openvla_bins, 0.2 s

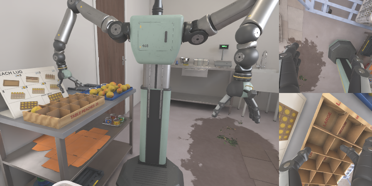R -507 -24 1160, 17 94 30, 97 -21 13, 74, tips 0 -47 145, 23 99 132, 0 45 146, -23 103 129. L 388 92 655, -2 96 27, -98 -7 17, 126, tips 0 76 145, 23 -74 147, 0 -74 147, -23 -74 147. Base. Camera 421, 2 -96 -27

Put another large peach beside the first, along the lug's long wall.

143 119 161 129 131 126 152 128 128 128 128 128 128 128 128 128 128 128 128 128 128 128 128 128 128 255 128 128 128 128 128 128 128 128 128 128 128 128 128 128 128
